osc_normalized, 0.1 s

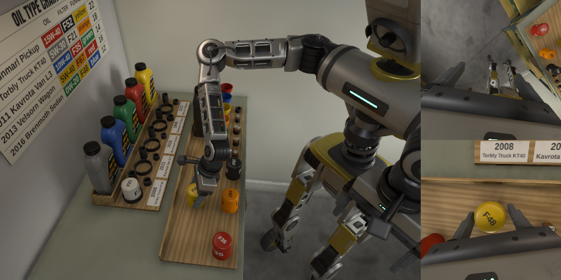R 466 -205 53, 32 -13 -94, -37 -93 0, 73. L 333 216 354, 0 0 -100, 0 -100 0, 110. Base. Camera 690 278 812, -36 -62 -69, -86 50 0

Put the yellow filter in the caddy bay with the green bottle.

[0.000, 0.001, -0.003, 0.000, 0.000, -0.013, 0.41, 0.000, 0.000, 0.000, 0.000, 0.000, 0.000, -1.00, 0.000, 0.000, 0.000]
